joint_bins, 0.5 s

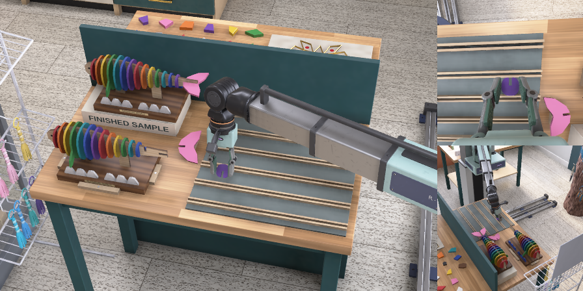R joints 22 88 158 158 12 -94 68, 762 -241 63, -3 23 -97, 100 1 -2, 35. Torso joints 654. Base. Camera 412 955 1384, 20 -68 -70, -97 -25 -4

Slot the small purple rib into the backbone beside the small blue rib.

110 127 120 120 63 149 146 70 128 128 128 128
